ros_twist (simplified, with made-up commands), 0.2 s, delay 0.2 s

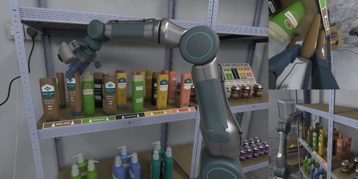R 441 495 1242, 37 56 -74, -83 56 1, 39. Base. Camera -295 408 1333, 93 -28 -22, -29 -96 1

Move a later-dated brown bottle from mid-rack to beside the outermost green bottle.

twist: {linear: {x: -0.001, y: 0.022, z: -0.008}, angular: {x: -0.01, y: -0.03, z: 0.50}}
gripper: {position: 0.029}
cmd_vel: {linear: {x: 0.000, y: 0.000}, angular: {z: 0.00}}
